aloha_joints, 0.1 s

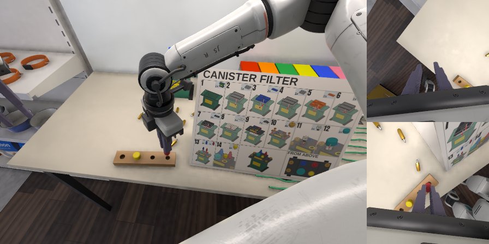R joints 111 23 -119 107 -76 65 154, 412 -84 87, 0 0 -100, -98 -21 0, 12. L joints 93 33 -77 61 85 -104 -131, 587 273 198, 0 0 -100, 36 -93 0, 34. Torso joints 394. Base. Head -23 49. Camera 142 -30 510, 61 -26 -75, -39 -92 0
[1.623, 0.575, -1.349, 1.070, 1.489, -1.812, -2.284, 0.27, 1.946, 0.403, -2.084, 1.870, -1.324, 1.138, 2.685, 0.09, 0.394, 0.000, 0.000, 0.000, -0.399, 0.849]

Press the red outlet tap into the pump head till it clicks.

[1.624, 0.574, -1.349, 1.070, 1.489, -1.812, -2.284, 0.27, 1.966, 0.423, -2.053, 1.772, -1.262, 1.206, 2.591, 0.00, 0.394, 0.000, 0.000, 0.000, -0.398, 0.849]
